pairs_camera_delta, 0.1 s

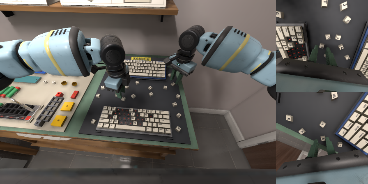R 193 -64 527, 0 63 77, -61 -61 50, 25. L -76 5 466, 0 62 79, 31 -75 59, 25. Base. Head 0 51. Camera 425, 0 -62 -78

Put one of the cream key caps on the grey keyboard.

R: position x=+0 y=+0 z=+0 rotation rx=+0.0 ry=+0.0 rz=+0.0 | L: position x=+0 y=+4 z=+5
